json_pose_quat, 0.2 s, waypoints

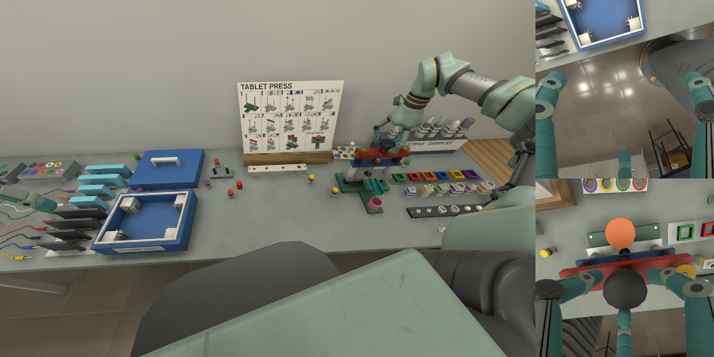R 446 -607 250, 0 0 -100, -80 -60 0, 60, tips 0 -38 147, 33 19 147, -33 19 146. L 328 329 451, 0 0 -100, 0 -100 0, 142, tips 0 82 147, 71 -41 147, -71 -41 147. Base. Camera 97 -25 681, 59 -20 -78, -31 -95 0
{"right": {"position": [0.446, -0.607, 0.250], "rotation": [0.001, 0.896, -0.445, -0.002], "gripper": 0.060, "thumb": [0.000, -0.038, 0.147], "index": [0.033, 0.019, 0.147], "middle": [-0.033, 0.019, 0.146]}, "left": {"position": [0.328, 0.329, 0.451], "rotation": [0.001, -1.000, -0.001, 0.001], "gripper": 0.142, "thumb": [0.000, 0.082, 0.147], "index": [0.071, -0.041, 0.147], "middle": [-0.071, -0.041, 0.147]}, "base": [0.000, 0.000, 0.000]}

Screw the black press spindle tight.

{"right": {"position": [0.446, -0.606, 0.250], "rotation": [-0.002, 1.000, 0.026, -0.002], "gripper": 0.055, "thumb": [0.000, -0.034, 0.147], "index": [0.029, 0.017, 0.147], "middle": [-0.029, 0.017, 0.146]}, "left": {"position": [0.328, 0.328, 0.451], "rotation": [0.000, -1.000, -0.001, 0.001]}, "base": [0.000, 0.000, 0.001]}
